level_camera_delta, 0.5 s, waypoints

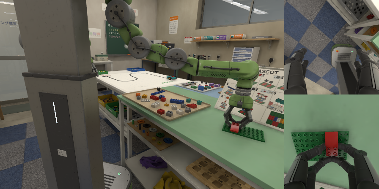R 453 342 641, 0 100 0, -82 1 57, 25, tips 18 -19 146, 18 21 146, -18 5 141, -18 -5 141. L -427 213 1183, 0 100 0, 96 0 -27, 126, tips 18 74 147, 18 -74 147, -18 -74 147, -18 74 147. Base. Camera 369, 0 30 95, 100 -1 0

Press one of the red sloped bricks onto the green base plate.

R494514499501500502485t500526488i500462481m500482489r500518489 L501500500500500500500 B500500500
